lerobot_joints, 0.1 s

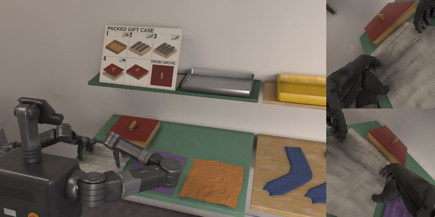R joints 80 40 -73 122 43 -89 69, 497 -105 780, -2 0 -100, 99 11 -2, 66, tips 15 6 124, 21 87 125, 4 87 125, -13 87 122, -27 89 109. L joints 69 34 -59 121 37 -97 62, 496 97 780, -3 0 -100, -99 10 3, 66, tips 15 -7 124, 21 -87 126, 4 -87 125, -12 -87 121, -28 -90 109. Torso joints 152. Base. Camera -593 -733 1788, 81 29 -50, 31 -95 -5
{"right_j1.pos": 80.3, "right_j2.pos": 39.8, "right_j3.pos": -72.8, "right_j4.pos": 121.8, "right_j5.pos": 43.3, "right_j6.pos": -88.8, "right_j7.pos": 69.2, "right_grip.pos": 68, "right_thumb_x.pos": 14.7, "right_thumb_y.pos": 6.4, "right_thumb_z.pos": 124.4, "right_index_x.pos": 21.1, "right_index_y.pos": 87.0, "right_index_z.pos": 125.1, "right_middle_x.pos": 3.9, "right_middle_y.pos": 87.3, "right_middle_z.pos": 125.0, "right_ring_x.pos": -12.5, "right_ring_y.pos": 87.2, "right_ring_z.pos": 121.8, "right_little_x.pos": -27.3, "right_little_y.pos": 89.5, "right_little_z.pos": 108.7, "left_j1.pos": 68.7, "left_j2.pos": 33.9, "left_j3.pos": -59.4, "left_j4.pos": 121.4, "left_j5.pos": 37.0, "left_j6.pos": -97.3, "left_j7.pos": 61.7, "left_grip.pos": 68, "left_thumb_x.pos": 14.8, "left_thumb_y.pos": -6.6, "left_thumb_z.pos": 124.2, "left_index_x.pos": 20.8, "left_index_y.pos": -87.1, "left_index_z.pos": 125.7, "left_middle_x.pos": 3.8, "left_middle_y.pos": -87.5, "left_middle_z.pos": 124.8, "left_ring_x.pos": -12.5, "left_ring_y.pos": -87.2, "left_ring_z.pos": 121.2, "left_little_x.pos": -27.8, "left_little_y.pos": -89.5, "left_little_z.pos": 108.9, "t1.pos": 152.0, "forward.pos": 0.0, "left.pos": 0.0, "turn_left.pos": 0.0}

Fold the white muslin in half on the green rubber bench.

{"right_j1.pos": 80.4, "right_j2.pos": 39.6, "right_j3.pos": -72.7, "right_j4.pos": 120.6, "right_j5.pos": 43.5, "right_j6.pos": -88.2, "right_j7.pos": 68.4, "right_grip.pos": 68, "right_thumb_x.pos": 14.9, "right_thumb_y.pos": 6.6, "right_thumb_z.pos": 124.4, "right_index_x.pos": 21.1, "right_index_y.pos": 87.4, "right_index_z.pos": 124.8, "right_middle_x.pos": 3.9, "right_middle_y.pos": 87.2, "right_middle_z.pos": 125.0, "right_ring_x.pos": -12.5, "right_ring_y.pos": 87.4, "right_ring_z.pos": 121.8, "right_little_x.pos": -27.2, "right_little_y.pos": 89.7, "right_little_z.pos": 108.6, "left_j1.pos": 68.8, "left_j2.pos": 33.5, "left_j3.pos": -59.3, "left_j4.pos": 120.5, "left_j5.pos": 37.0, "left_j6.pos": -96.6, "left_j7.pos": 61.2, "left_grip.pos": 68, "left_thumb_x.pos": 14.9, "left_thumb_y.pos": -5.8, "left_thumb_z.pos": 124.3, "left_index_x.pos": 20.9, "left_index_y.pos": -87.5, "left_index_z.pos": 125.2, "left_middle_x.pos": 3.8, "left_middle_y.pos": -87.3, "left_middle_z.pos": 124.7, "left_ring_x.pos": -12.9, "left_ring_y.pos": -86.9, "left_ring_z.pos": 122.0, "left_little_x.pos": -27.8, "left_little_y.pos": -89.6, "left_little_z.pos": 108.9, "t1.pos": 152.0, "forward.pos": 0.0, "left.pos": 0.0, "turn_left.pos": 0.0}
